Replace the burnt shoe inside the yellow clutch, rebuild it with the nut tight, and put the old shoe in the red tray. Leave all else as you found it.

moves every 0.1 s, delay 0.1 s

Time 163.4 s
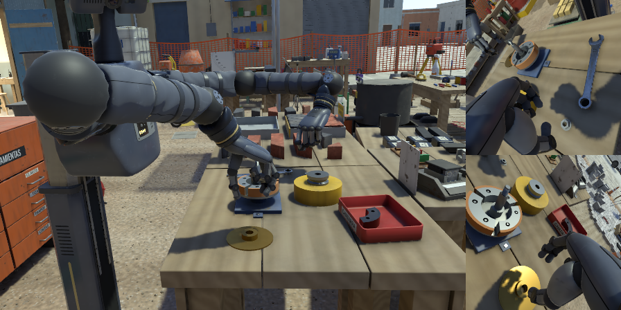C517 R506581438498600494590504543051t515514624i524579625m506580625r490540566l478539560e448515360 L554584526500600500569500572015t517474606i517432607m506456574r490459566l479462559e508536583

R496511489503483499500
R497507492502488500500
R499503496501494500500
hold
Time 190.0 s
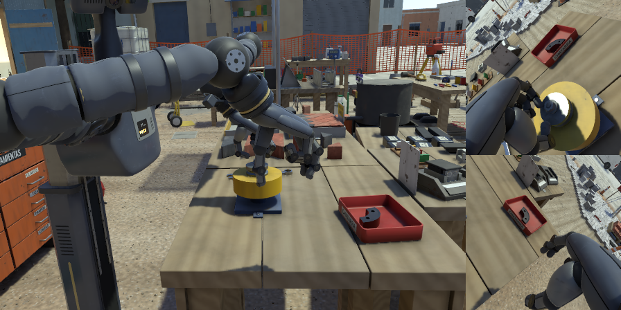C517 R520558401500600499593500537074t515503625i523591625m507592625r490540566l479539560e428519354 L510576481500600500403500523013t517473606i517433608m506457574r490459566l479461560e510505562

L499500477t501500500
L505501482i501505499
L511500494
L514500506i500501500
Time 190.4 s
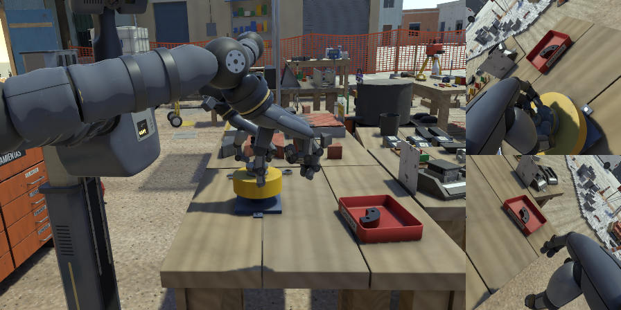C517 R520558400500600500593500537074t515503625i523591625m507592625r490540566l479539560e428519354 L511576473500600500403500523013t517473606i517433607m506457574r490459566l479461560e512506553

L512500517
L507500522i500499500
L501501522t496499499
L496501518t495498498e497497515
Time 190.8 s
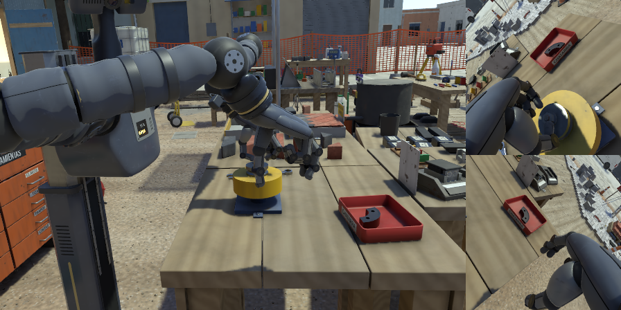C517 R520558400500600500593500537074t515503625i523591625m507592625r490540566l479539560e428519354 L514576479500600500403500523014t520474607i518433608m506457574r490459566l479461560e511507560

L489501507e498495501
L485499495t499500500
L487499484
L493500478t501500501
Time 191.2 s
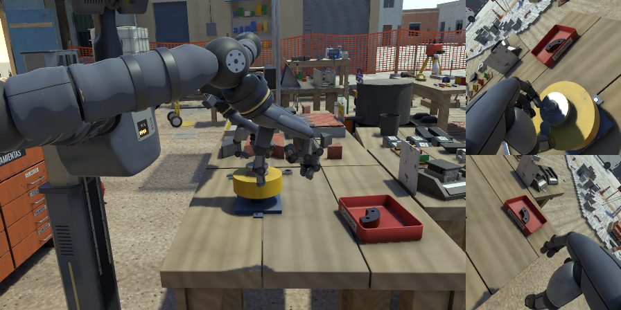C517 R520558401500600500593500537074t515503625i523591625m507592625r490540566l479539560e428519354 L510576480501600500402501522015t517473606i517430608m506457574r490459566l479461560e511505559

L499501477
L505501483i501505499
L511500494
L513500506i500501500
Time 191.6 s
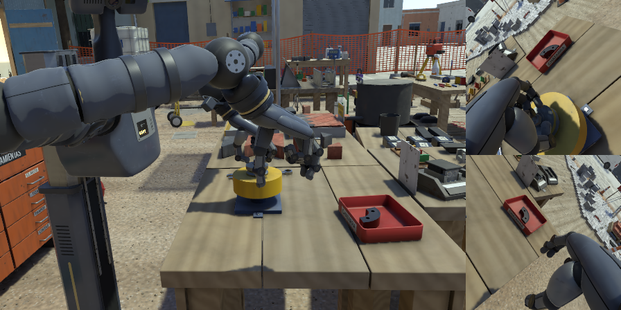C517 R520558400500600500593500537074t515503625i523591625m507592625r490540566l479539560e428519354 L511576473500600500403500523013t518473607i518433607m506457574r490459566l479461560e512506553

L512500517
L507500522e497499524
L501501522t496499499i500499500e496497521
L497501518t495497498
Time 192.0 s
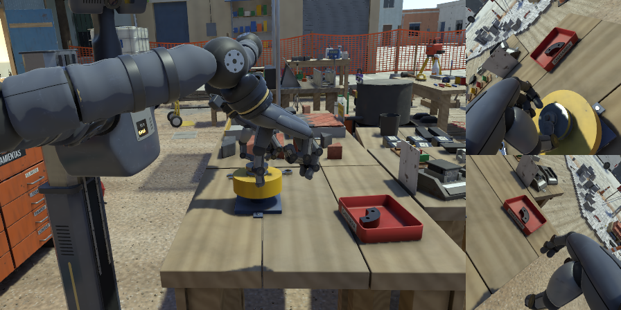C517 R520557400500600500593500537074t515503625i523591625m507592625r490540566l479539560e428519354 L514576480500600500403500523014t519474607i518434607m506457574r490459566l479461560e511506560

L497500510
Lt500499500
Lt501500500
L499500499
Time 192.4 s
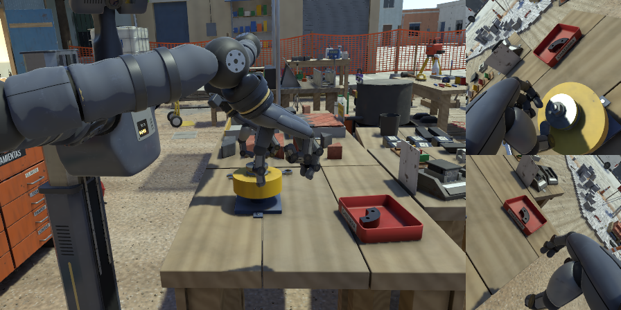C517 R520558401500600500593500537074t515503625i523591625m507592625r490540566l479539560e428519354 L513576483500600500403500523013t517472606i518433607m506457574r490459566l479461560e510506565

L498500500
L493500497
L487500492
L487500485
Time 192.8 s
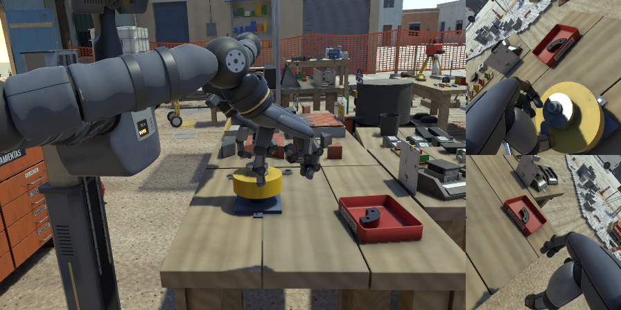C517 R520558401500600499593500537074t515503625i523591625m507592625r490540566l479539560e428519354 L510576482500600500403500523013t517472606i518433607m506457574r490459566l479461560e511506561

L492500479
L499501477
L505502482i501505499
L511500494
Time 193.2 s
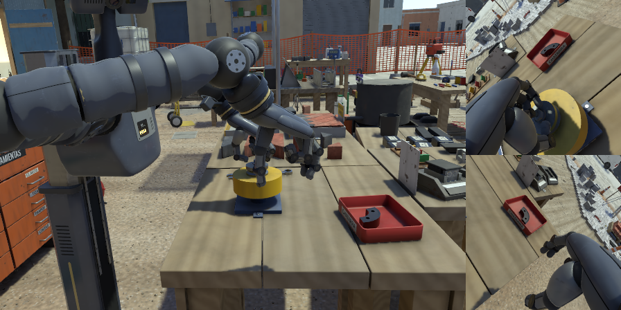C517 R520558400500600500593500537074t515503625i523591625m507592625r490540566l479539560e428519354 L510576473500600500403500523013t517473606i518433608m506457574r490459566l479461560e512506553

L514500507i500501500
L512500517e498499521
L507500522e496498524
L501500522t496499500e496498521
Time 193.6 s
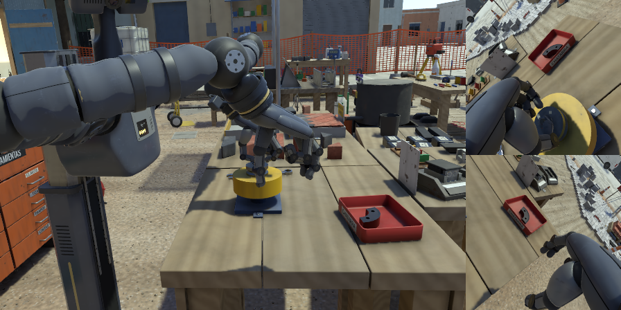C517 R520558400500600500593500537074t515503625i523591625m507592625r490540566l479539560e428519354 L514576477500600500403500523014t522474607i518434607m506457574r490459566l479461560e512506557

L497500518t495498499
L490501507
L485500495
L486500484t501500500
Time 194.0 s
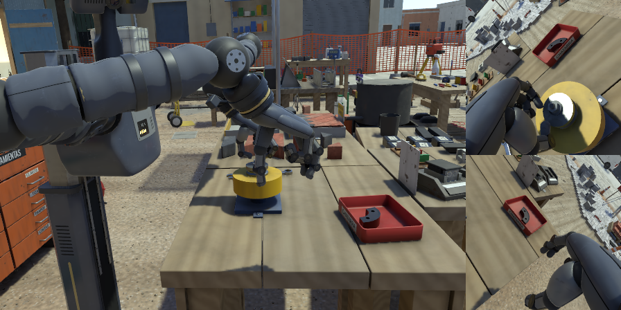C517 R520558401500600499593500537074t515503625i523591625m507592625r490540566l479539560e428519354 L511577483500600500403500523012t517473606i518434607m506457574r490459566l479461560e510506563

L492500478t501500500
L499500477
L505501482
L511500494
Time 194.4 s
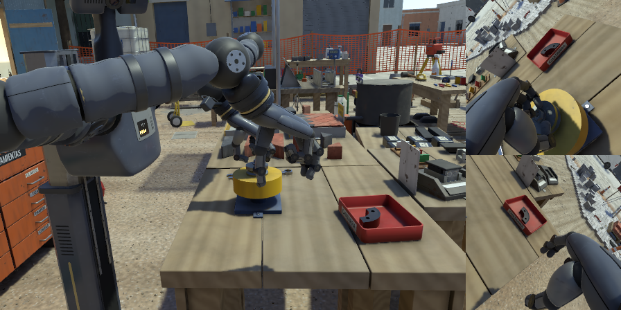C517 R520558400500600500593500537074t515503625i523591625m507592625r490540566l479539560e428519354 L510577473500600500403500522013t517473606i517433608m506457574r490459566l479461560e512506553

L513500506
L512500517e498499520
L507500522e496498524
L501501522t496499500e496498521
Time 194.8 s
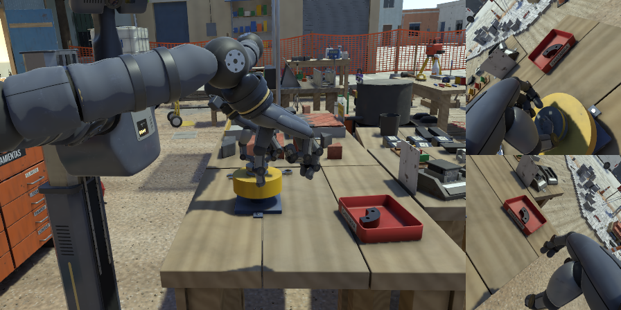C517 R520558400500600500593500537074t515503625i523591625m507592625r490540566l479539560e428519354 L514576478500600500403500523014t522475607i517434608m506457574r490459566l479461560e511506560

L497501518t495498499e497500516
L490500507e499499502
L485500495
L486499483
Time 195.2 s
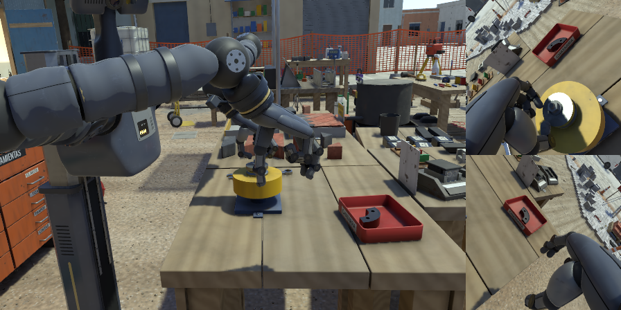C517 R520558401500600499593500537074t515503625i523591625m507592625r490540566l479539560e428520354 L511577483500600500403500523013t517473606i517434608m506457574r490459566l479461560e510506563

L492500478
L499500477t501500500
L505501482
L511500494
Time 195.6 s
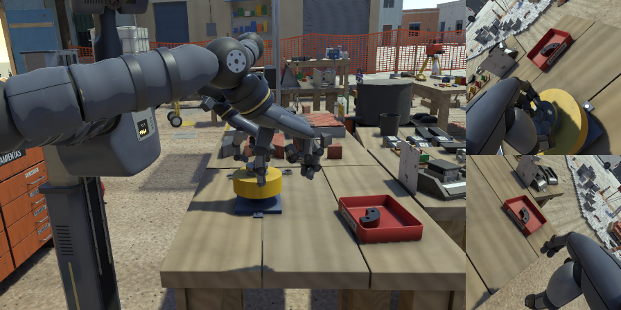C517 R520558400500600500593500537074t515503625i523591625m507592625r490540566l479539560e428519354 L510577473500600500403500522013t517473606i517433608m506457574r490459566l479461560e512506553

L513500506
L512501517
L507501522e497498524
L501501522t496499500
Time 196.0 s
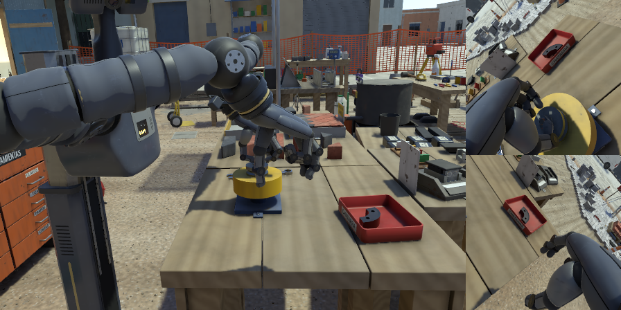C517 R520558400500600500593500537074t515503625i523591625m507592625r490540566l479539560e428519354 L514577478500600500403500523015t521475607i517434608m506457574r490459566l479461560e511507560

L496500518t495497499
L490500507
L486500495t500499500
L486500484t501500500
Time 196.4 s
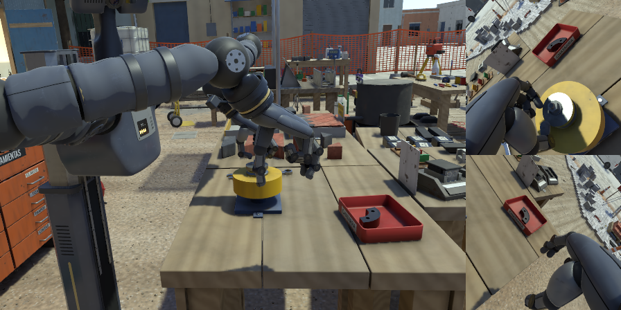C517 R520558401500600499593500537074t515503625i523591625m507592625r490540566l479539560e428519354 L511577483500600500403500523012t516473606i517434608m506457574r490459566l479461560e510506563

L492500478
L499500476
L505501482
L510500494
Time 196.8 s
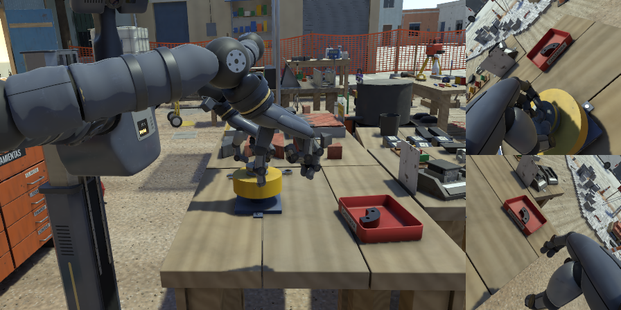C517 R520558400500600500593500537074t515503625i523591625m507592625r490540566l479539560e428519354 L510577473500600500403500523013t517473606i517433608m506457574r490459566l479461560e512507553

L513500506e499499511
L512500517e497498520
L507500522
L502501522
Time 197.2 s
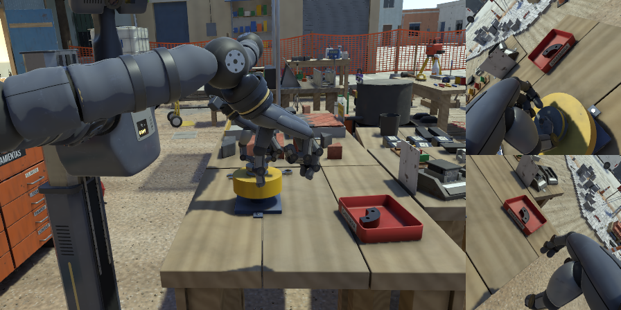C517 R520558400500600500593500537074t515503625i523591625m507592625r490540566l479539560e428519354 L514577477500600500403500523014t522474607i517434608m506457574r490459566l479461560e511506557

L498500519t495498499
R501500501 L497500510
L498500502t499500500
Lt501500500
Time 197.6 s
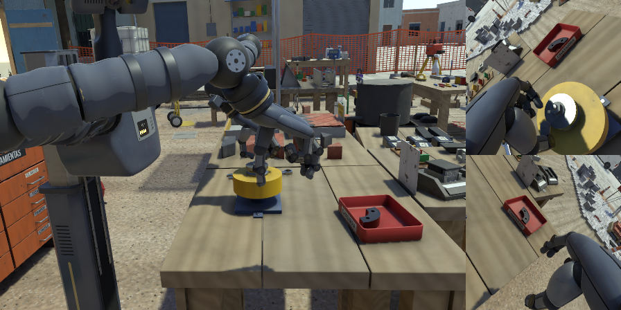C517 R520558401500600499593500537074t515503625i523591625m507592625r490540566l479539560e428519354 L513577484500600500403500522012t516473606i517434608m506457574r490459566l479461560e510507564

hold
L500500501
hold
L497500499
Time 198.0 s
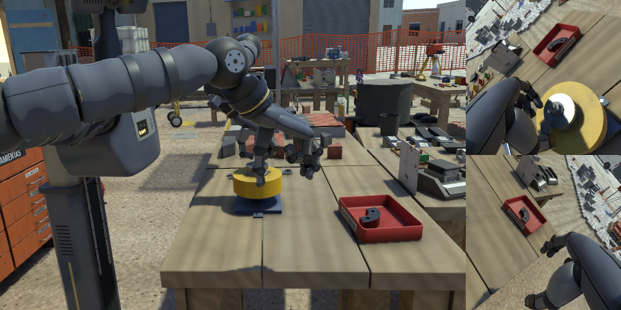C517 R520558401500600500593500537074t515503625i523591625m507592625r490540566l479539560e428519354 L513577483500600500403500523012t517473606i517434608m506457574r490459566l479461560e510507564

L490499495
L487499489
L491500482
L497501478500500501500
